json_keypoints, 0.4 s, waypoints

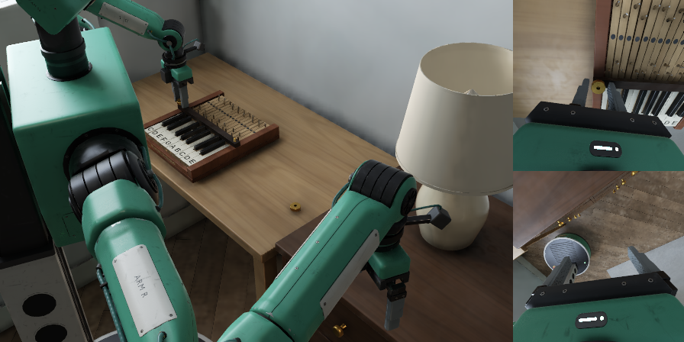R 416 -479 1058, 0 0 -100, 0 -100 0, 110. L 337 553 856, 0 -1 -100, 23 -97 1, 36. Base. Camera 61 -1060 1824, 23 76 -61, 94 -33 -5
{"right": {"points": [415.9, -478.8, 1178.2, 415.6, -413.7, 1058.3, 415.7, -543.7, 1058.2]}, "left": {"points": [337.1, 554.1, 975.9, 343.9, 526.2, 856.1, 331.1, 580.4, 855.7]}, "base": [0.0, 0.0, 0.000]}

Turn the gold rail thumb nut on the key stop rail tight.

{"right": {"points": [416.2, -479.0, 1178.1, 415.8, -413.8, 1058.2, 415.9, -543.8, 1058.0]}, "left": {"points": [336.8, 553.3, 975.5, 360.8, 540.9, 855.6, 313.9, 565.0, 855.3]}}
